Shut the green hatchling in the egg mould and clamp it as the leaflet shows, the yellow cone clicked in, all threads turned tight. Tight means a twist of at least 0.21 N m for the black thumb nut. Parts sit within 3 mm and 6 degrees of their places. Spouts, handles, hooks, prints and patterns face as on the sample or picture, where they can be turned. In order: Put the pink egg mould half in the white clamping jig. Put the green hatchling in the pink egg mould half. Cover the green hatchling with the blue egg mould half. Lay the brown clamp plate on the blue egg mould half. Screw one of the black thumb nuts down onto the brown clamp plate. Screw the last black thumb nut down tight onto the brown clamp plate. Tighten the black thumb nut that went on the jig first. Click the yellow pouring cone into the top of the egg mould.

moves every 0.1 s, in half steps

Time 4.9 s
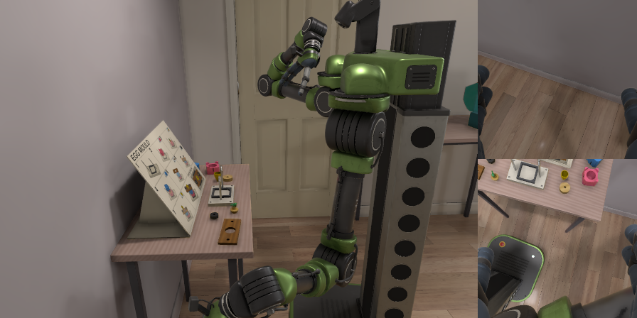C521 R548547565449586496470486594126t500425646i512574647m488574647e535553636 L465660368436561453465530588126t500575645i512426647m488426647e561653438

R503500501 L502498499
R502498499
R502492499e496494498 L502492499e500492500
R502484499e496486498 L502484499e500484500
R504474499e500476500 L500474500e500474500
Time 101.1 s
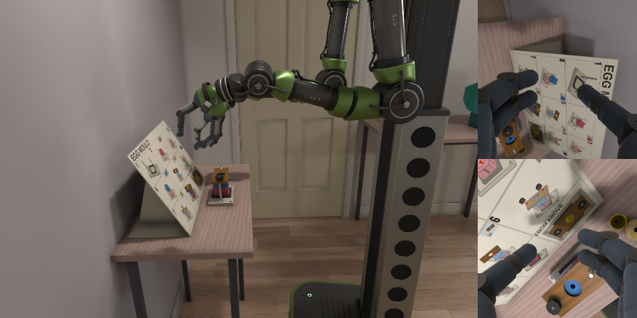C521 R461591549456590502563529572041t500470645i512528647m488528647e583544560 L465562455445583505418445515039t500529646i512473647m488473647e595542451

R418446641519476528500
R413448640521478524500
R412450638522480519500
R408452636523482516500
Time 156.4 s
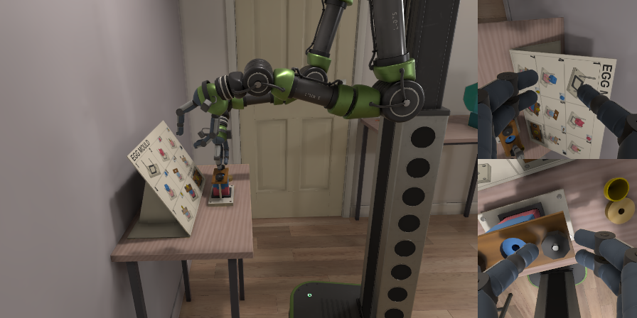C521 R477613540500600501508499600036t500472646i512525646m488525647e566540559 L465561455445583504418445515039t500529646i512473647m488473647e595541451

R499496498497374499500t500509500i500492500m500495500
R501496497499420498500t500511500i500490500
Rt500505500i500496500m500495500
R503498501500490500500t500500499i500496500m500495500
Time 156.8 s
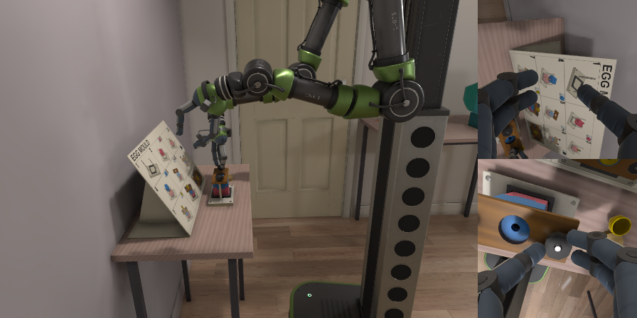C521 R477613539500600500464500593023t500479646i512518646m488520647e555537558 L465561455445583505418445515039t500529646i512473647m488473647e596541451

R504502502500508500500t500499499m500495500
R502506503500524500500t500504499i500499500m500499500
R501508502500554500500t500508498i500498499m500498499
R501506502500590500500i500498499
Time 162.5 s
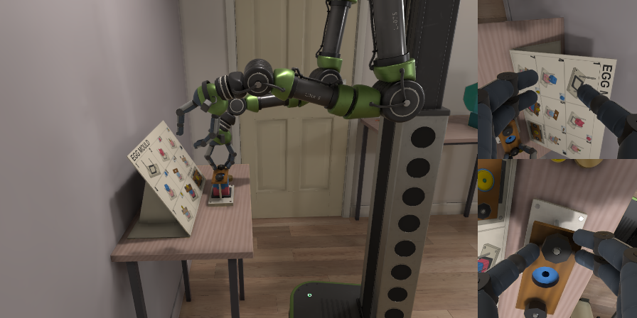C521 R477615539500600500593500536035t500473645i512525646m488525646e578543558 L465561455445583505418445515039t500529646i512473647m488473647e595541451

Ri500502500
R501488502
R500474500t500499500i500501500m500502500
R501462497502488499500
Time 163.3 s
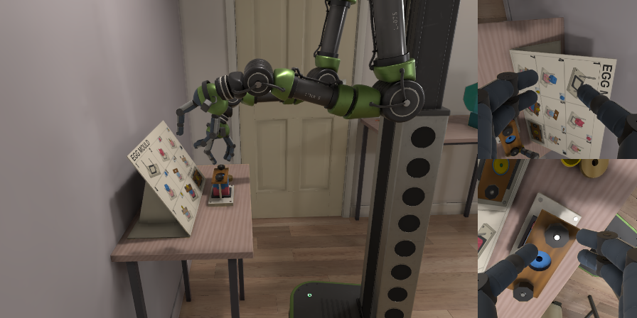C521 R477608538504600506579493561039t500472645i512527646m488528646e575542558 L465561455445583504418445515039t500529646i512473647m488473647e595541451

R498484482516400487500
R501488480518396491500
R501490480517394493500
R501490480517394496500
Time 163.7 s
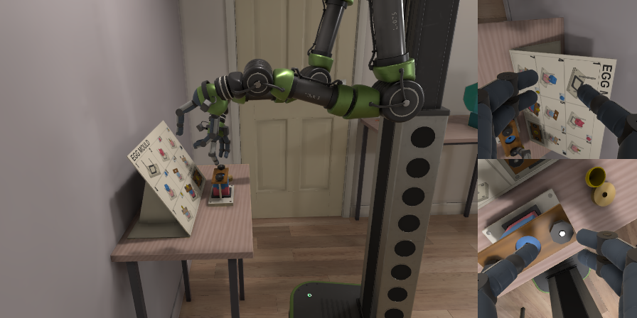C521 R477606536502598518533482592039t500472645i512527646m488528646e568541556 L465561455445583504418445515039t500529646i512473647m488473647e595541451

R504492481515394497500
R502492482514394500500
R505496482516394502500
R502496482514394503500
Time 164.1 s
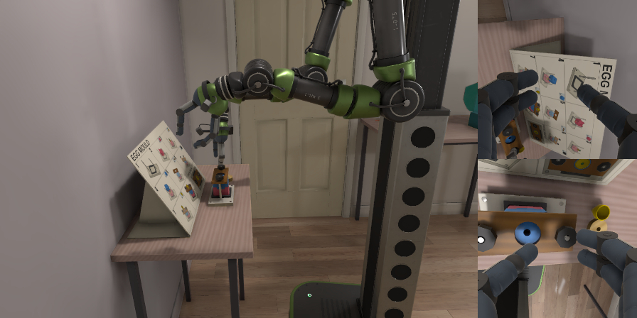C521 R477605533489596525477473594039t500472645i512527646m488528646e564540554 L465561455445583504418445515039t500529646i512473647m488473647e595541451

R505496482512394504500
R503496483511392505500
R504496485509392506500
R504496485506392506500
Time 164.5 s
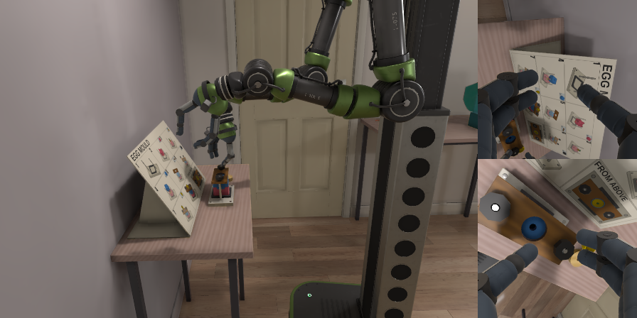C521 R477605530473594519430467563039t500472645i512527646m488528646e563539553 L465561455445583505418445515039t500529646i512473647m488473647e595541451

R504496485503394505500
R504498485503394505500
R503498486503394505500
R503498486502392503500
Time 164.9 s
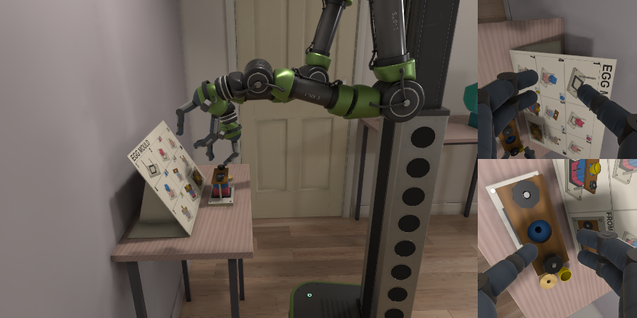C521 R477604527463593501408464513039t500472645i512527646m488528646e564540552 L465561455445583505418445515039t500529646i512473647m488473647e595541451

R503498486501392502500
R503496486503392501500
R503496486503392501500
R502496484504392499500
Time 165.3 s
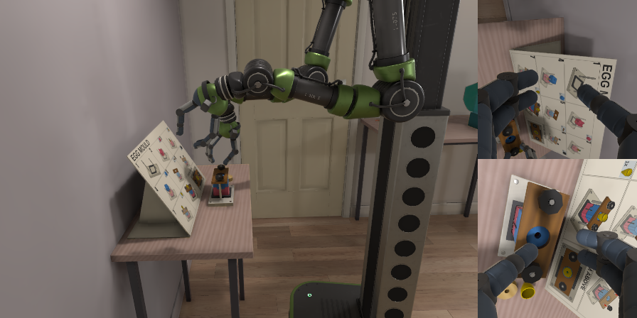C521 R477604525468593481417463458039t500472645i512527646m488528646e563539552 L465561455445583505418445515039t500529646i512473647m488473647e595541451

R500498486503392498500
R500498486505392497500
R500498486506392498500
R500496486509392499500
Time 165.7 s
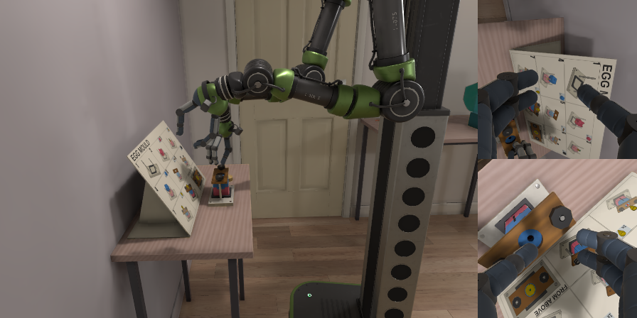C521 R477604522485594469455466418039t500472645i512527646m488528646e560538550 L465561455445583505418445515039t500529646i512473647m488473647e595541451

R500496486509394499500
R500496486512394499500
R502498484513394501500
R502498484514392503500
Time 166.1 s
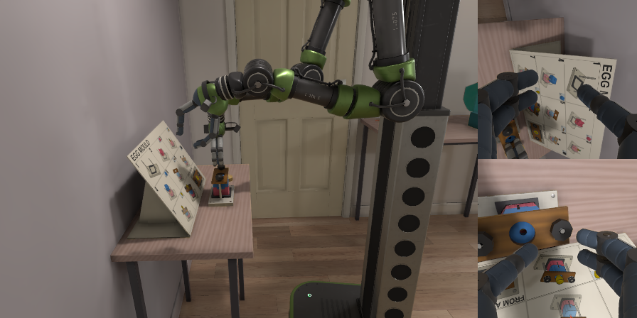C521 R477604519503596471509471405039t500472645i512527646m488528646e558537548 L465561455445583505418445515039t500529646i512473647m488473647e595541451

R502498484513392506500
R502498484514394507500
R503500486514394510500
R503500486513394513500
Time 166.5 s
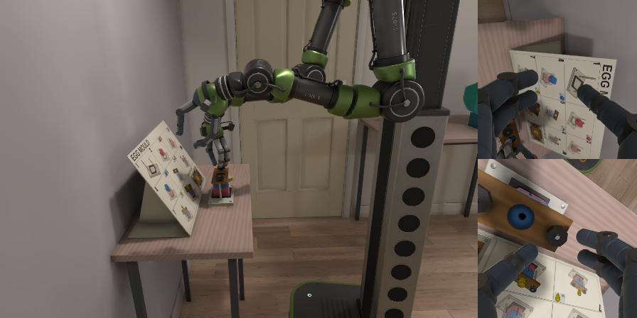C521 R477604517513598484563479425039t500472645i512527646m488528646e559538547 L465561455445583505418445515039t500529646i512473647m488473647e595541451

R504502488513394516500
R503502486512396518500
R504504488510396522500
R504508488507404522500
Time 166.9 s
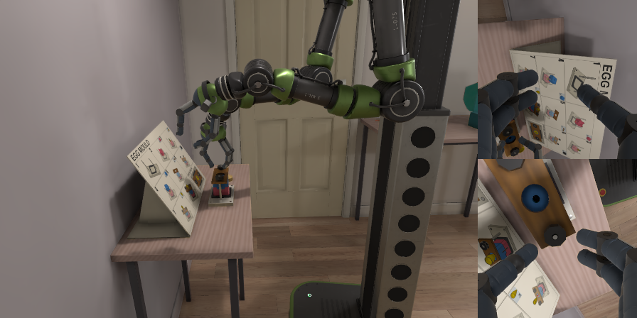C521 R477604515509600497595491471039t500472645i512527646m488528646e566540548 L465561455445583505418445515039t500529646i512473647m488473647e595541451

R506514491504414521500
R504520495502436518500
R503528498501460512500
R503524501499480506500
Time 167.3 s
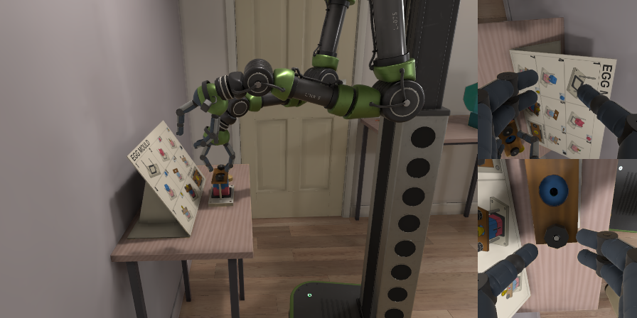C521 R477608514501600501600499506039t500472645i512527646m488528646e572541551 L465561455445583505418445515039t500529646i512473647m488473647e595541451

R503516501499492503500
hold
hold
hold
hold
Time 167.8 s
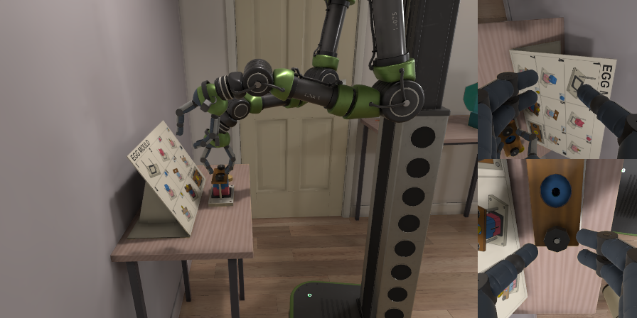C521 R477609514500600500600500508039t500472645i512527646m488528646e573542552 L465561455445583505418445515039t500529646i512473647m488473647e595541451

R501506502
R501516502
R499522503t500505499i500497500m500497500
R500522500t500502500i500499500m500498500
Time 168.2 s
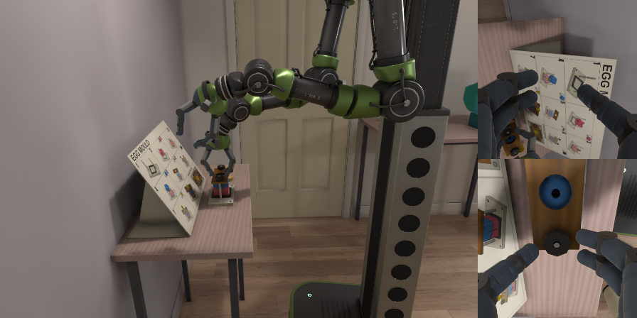C521 R477612514500600500600500508036t500474645i512526646m488526646e572541551 L465561455445583505418445515039t500529646i512473647m488473647e595541451

R500514500t500506498i500495499m500495499
Rt500499500i500500501m500500501
Rt500498501i500501501m500501501
hold
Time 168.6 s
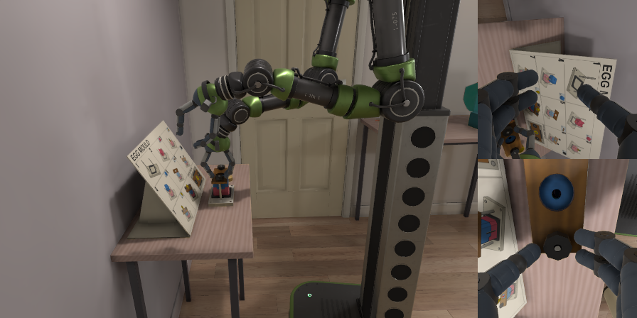C521 R477613514500600500600500508035t500473645i512525647m488526647e572541551 L465561455445583505418445515039t500529646i512473647m488473647e595541451

Ri500501500
hold
Rt500505500i500494500m500494500
R503498501500502500500
Rt500505500i500494500m500494500
Rt500505500i500494500m500494500
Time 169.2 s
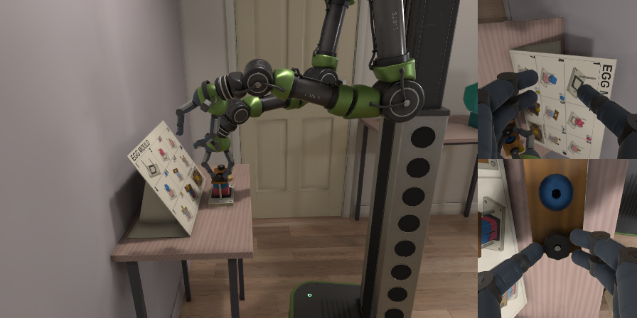C521 R477613514500600500600500507026t500477646i512520647m488521647e572541551 L465561455445583505418445515039t500529646i512473647m488473647e595541451

R503500501500510500500t500505500
R501504502500526500500t500504499i500497499m500497499
R503508501500552500500t500505498i500497498m500497498
R503508501500586500500t500508497i500494498m500494498
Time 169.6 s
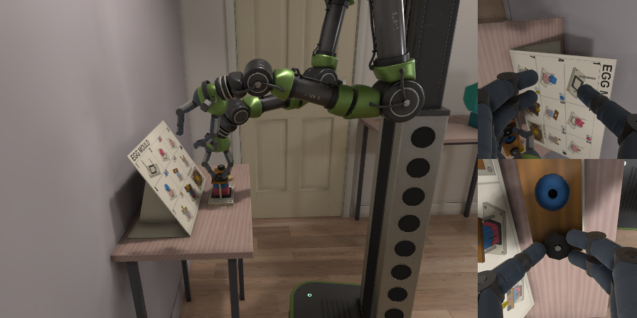C521 R477613514500600500600500495021t500479646i512518647m488518647e571541550 L465561455445583505418445515039t500529646i512473647m488473647e595541451

R503506501500612500500
R503504501500630500500t500507498i500495499
R503504501500636500500
R503504501500638500500
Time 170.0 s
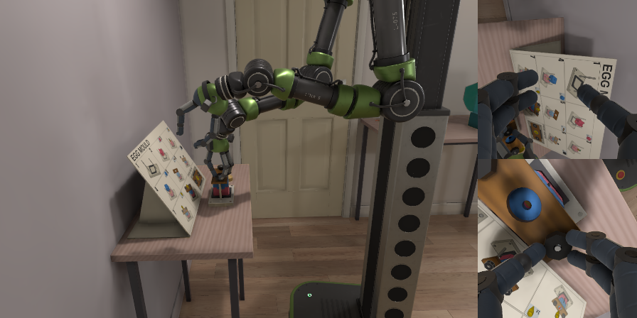C521 R477614514500600499577499436021t500479645i512517646m488517646e564539545 L465561455445583504418445515039t500529646i512473647m488473647e595541451

R503504501502638499500m500496499
R503504501502638499500
R503504501502638499500
R503504501502636499500
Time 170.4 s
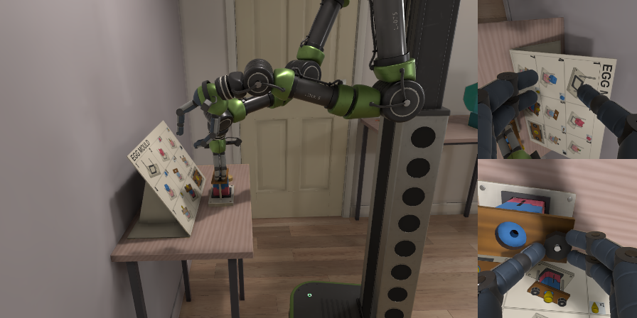C521 R477614514499600499512499401021t500479645i512517646m488517646e551533538 L465561455445583504418445515039t500529646i512473647m488473647e595541451

R503504501501636497500t500510498i500494499m500495499
R503504501501636497500
R501502502501638497500t500512496i500493498m500494498
R501504502501638497500
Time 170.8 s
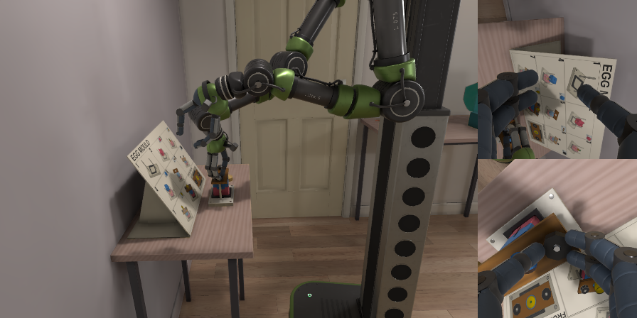C521 R477614514499600500441499419021t500479646i512516647m488516646e539525535 L465561455445583504418445515039t500529646i512473647m488473647e595541451

R501504502499616498500t500513496i500493498m500493498
R503502501499576498500
hold
hold
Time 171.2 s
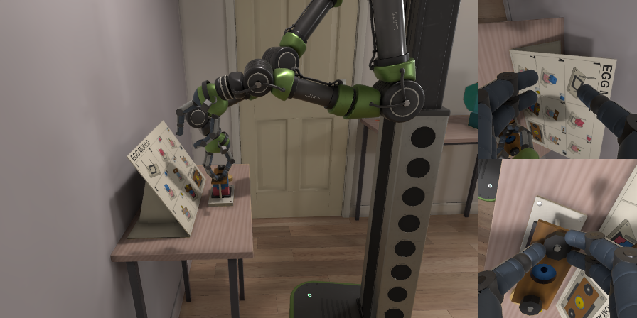C521 R477614514500600501410500457020t500479645i512516647m488516647e534522536 L465561455445583505418445515039t500529646i512473647m488473647e595541451

Rt500508498i500496499m500496499
hold
R501504502498506501500
R501504502498542501500t500508498
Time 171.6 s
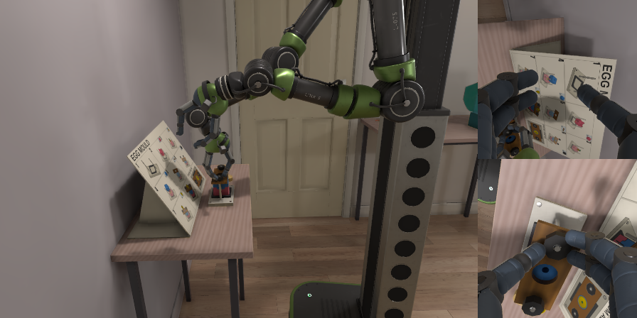C521 R477614514500600500409500459020t500479645i512517647m488517647e534522537 L465561455445583505418445515039t500529646i512473647m488473647e595541451

R501504502498576501500
R503504501500576500500
hold
hold
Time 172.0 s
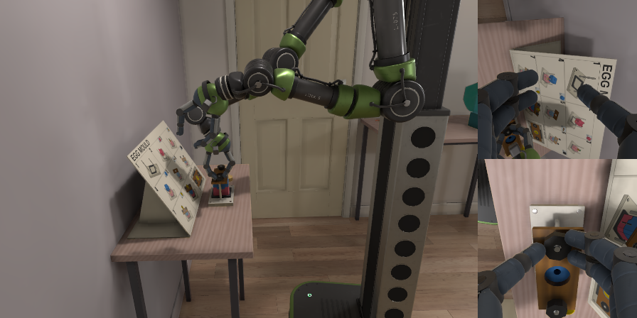C521 R477614514500600501400500493020t500479645i512516646m488517647e534522539 L465561455445583505418445515039t500529646i512473647m488473647e595541451

hold
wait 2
R501500502t500504499i500499500m500497499
R501498502t500499500i500499500m500499500
R502504503t500498500i500502500m500501500
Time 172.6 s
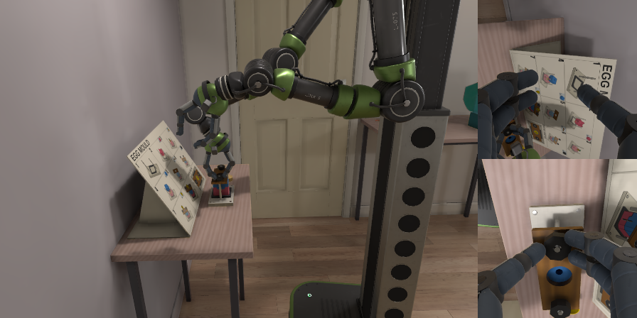C521 R477614514500600501400500495021t500479646i512516647m488518647e534523540 L465561455445583505418445515039t500529646i512473647m488473647e595541451

R502508503498502501500t500497500i500503500m500503500
R504510502498522501500t500497500i500505500m500504500
R503506501500540500500t500501500i500499500m500499500
R503502501500540500500t500512496i500491497m500490497
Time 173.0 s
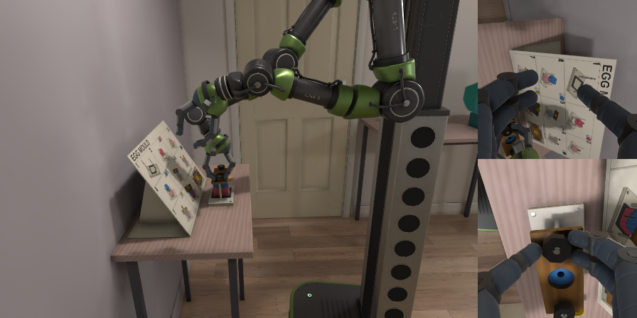C521 R477615514500600500400500504027t500476646i512519647m488521647e534523540 L465561455445583505418445515039t500529646i512473647m488473647e595541451

R502502503500526500500t500522491i500483494m500481493
R501502502498512501500t500530485i500477490m500475489
R501500502i500477490
R501500502500504500500m500478490
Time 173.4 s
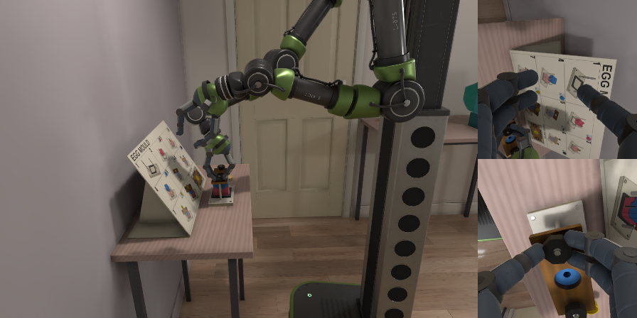C521 R477615514500600500401500516018t500480644i512515646m488516646e535524541 L465561455445583505418445515039t500529646i512473647m488473647e596541451

R501498502500504500500
R501498502500516500500
R501498502500530500500
R501498502500540500500
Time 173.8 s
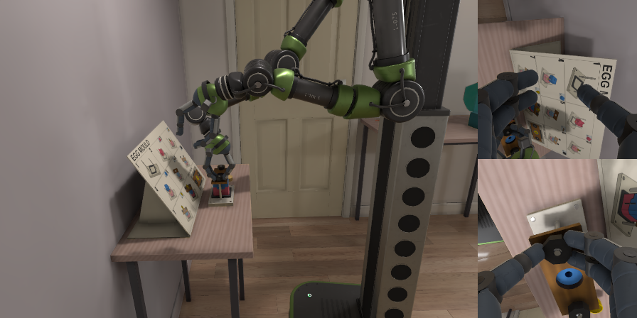C521 R477615514500600500403500522018t500480644i512515646m488516646e536525542 L465561455445583505418445515039t500529646i512473647m488473647e595541451

R501498502500542500500
R502498503500532500500
hold
hold
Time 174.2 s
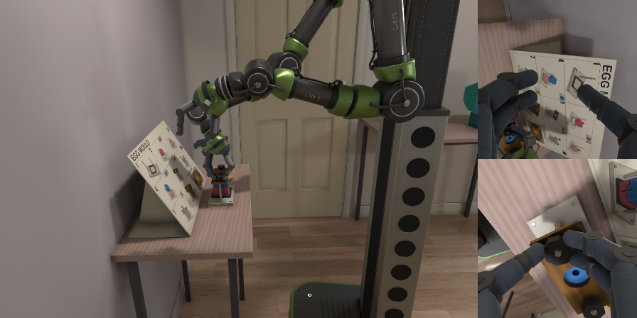C521 R477615514500600500408500539018t500480644i512514645m488517646e538526544 L465561454445583505418445515039t500529646i512473647m488473647e595541451

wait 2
Rt500521491i500484494m500482493
Rt500508497i500495498m500493498
Rt500499500i500501500m500501500
Rt500498500i500502500m500502500
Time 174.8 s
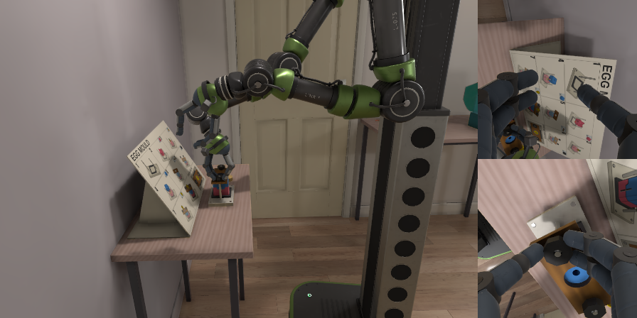C521 R477615513500600500408500540022t500478644i512515646m488519646e538526544 L465561454445583505418445515039t500529646i512473647m488473647e596541451

R503500505500502500500t500498500i500503500m500503500
R503500505t500497500i500504500m500504500
Rt500494500i500510500m500506500
Rt500494501i500511500m500505500
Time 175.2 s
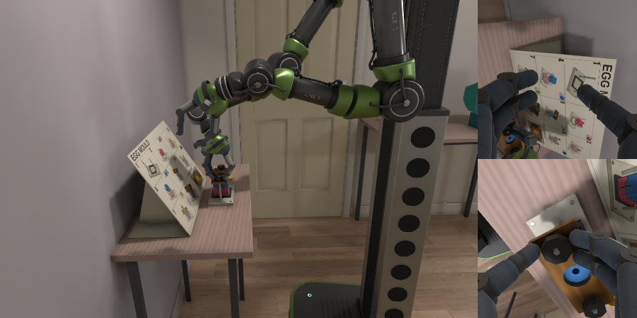C521 R477615514500600500409500540033t500473645i512522646m488524646e538527544 L465561455445583505418445515039t500529646i512473647m488473647e596541451

Rt500498501i500507500
Rm500502500
hold
Rt500501500
R503498501
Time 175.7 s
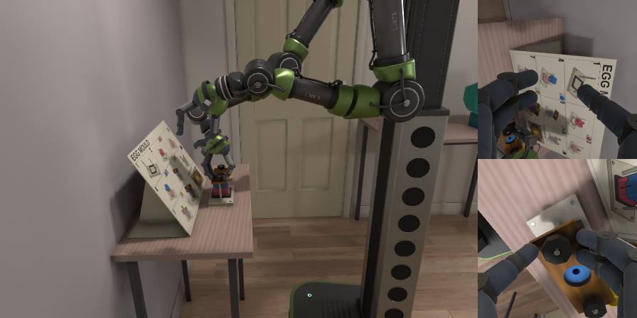C521 R477615514500600500409500540038t500472645i512527646m488526646e538527544 L465561455445583505418445515039t500529646i512473647m488473647e596541451

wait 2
R503490501t500508500i500493500m500492500
R503484501500502500500t500511500i500489500m500489500
R503484501t500504500i500496501m500497500
R504490502500506500500t500506497i500497499m500496498
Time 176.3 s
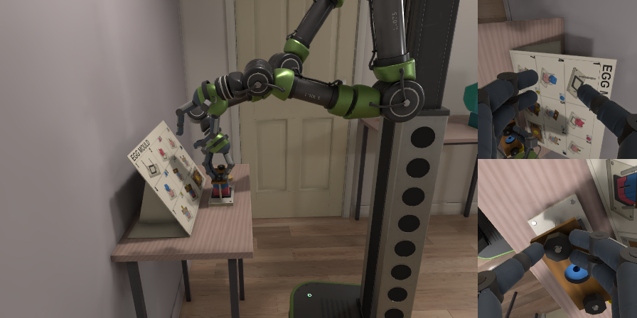C521 R477614514500600500409500541024t500478646i512520646m488519647e539527544 L465561455445583505418445515039t500529646i512473647m488473647e596541451

R501498502500518500500t500516492i500490496m500490495
R503504501500534500500t500522490i500485494m500484494
R501506502500554500500t500513495i500491497m500491497
R503506501498564501500t500513495i500491497m500490497
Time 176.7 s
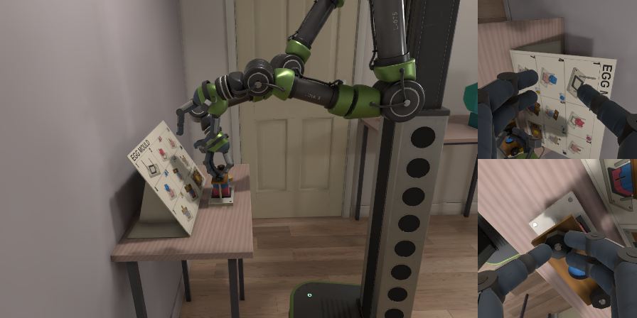C521 R477613514500600500416500554012t500486642i512515644m488515644e541529546 L465561455445583505418445515039t500529646i512473647m488473647e595541451

R501506502498552501500m500489497
Rt500514495i500490497
R503508501500514500500t500515494i500490496m500487496
hold
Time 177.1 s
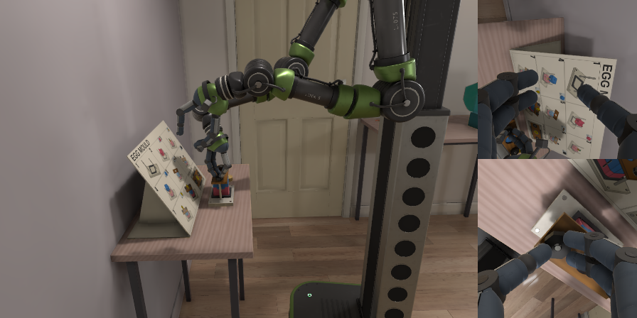C521 R477613514500600500429500571012t500486642i512514644m488515645e544531548 L465561455445583505418445515039t500529646i512473647m488473647e595541451

Rt500516493i500489496m500486495
Rt500517492i500488495
R504506502t500515494i500490496m500488496
R504500502t500504499i500499499m500497499
R504498502500500500500t500491502i500509501m500507501
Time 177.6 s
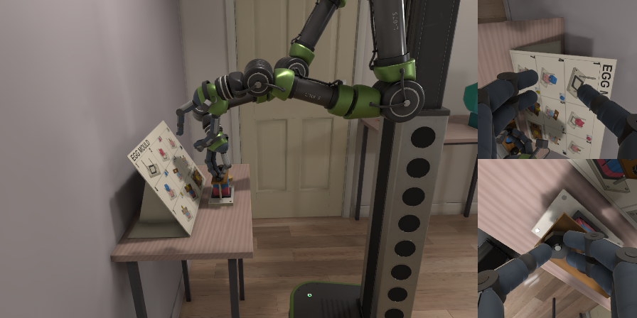C521 R477613514500600500430500571012t500486643i512515644m488516645e545531548 L465561455445583505418445515039t500529646i512473647m488473647e595541451

Rt500486503i500512502m500511502
Rt500484503i500511502m500512502
R503496501t500491502m500506501
Rt500498500
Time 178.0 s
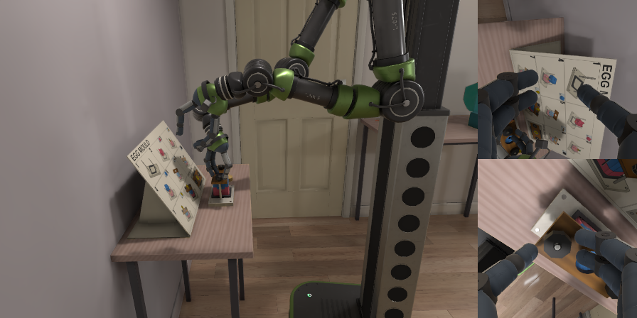C521 R477613514500600500430500571038t500471646i512526646m488526646e545532548 L465561455445583505418445515039t500529646i512473647m488473647e595541451

hold
Rt500501500
R501488502
R501474504498504501500t500497500i500504500m500504500
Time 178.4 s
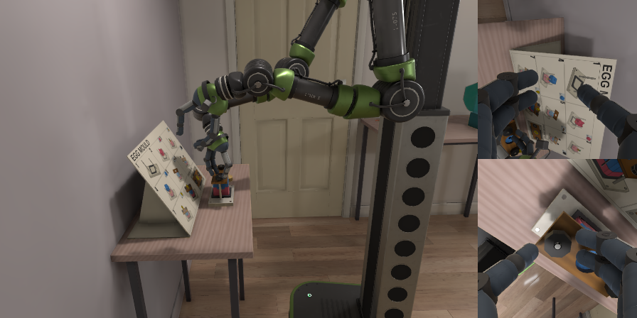C521 R477612514500600500430500571038t500472646i512526646m488526646e545532548 L465561455445583505418445515039t500529646i512473647m488473647e595541451

R501458516493518504500
R504450531487536509500t500497500
R503450551478556514500
R503454565476574518500
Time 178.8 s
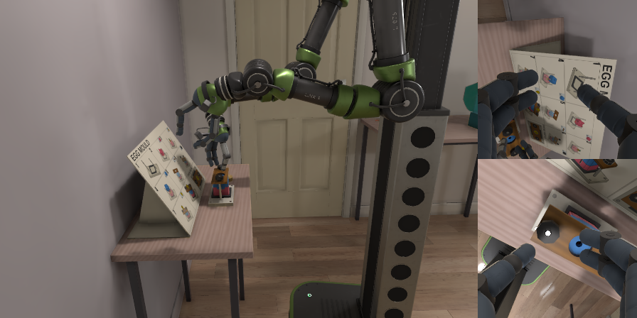C521 R477605519494600493446502584044t500469645i512530646m488530647e553536552 L465561455445583505418445515039t500529646i512473647m488473647e596541451

R500464577477584520500
R498472580480592520500
R497484582483594518500
R497492582488596515500
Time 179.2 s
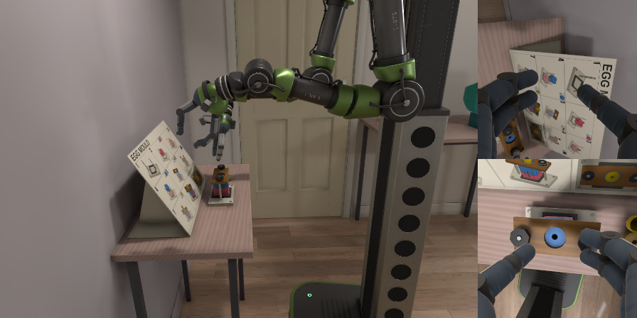C521 R476601531479597489492509599044t500469645i512530646m488530647e570541558 L465561455445583505418445515039t500529646i512473647m488473647e595541451

R495502583492598510500
R494510581496598505500
R493520579497598499500
R490528576497596492500
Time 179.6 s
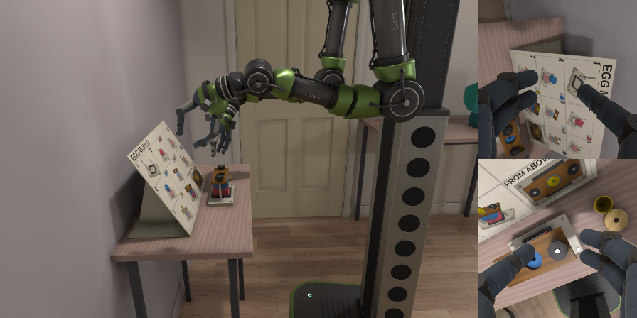C521 R474603545474597500545512589044t500469645i512530646m488530647e582543560 L465561455445583505418445515039t500529646i512473647m488473647e595541451

R488536573496596486500
R489542570492596481500
R488548565490594478500
R489552560486590476500
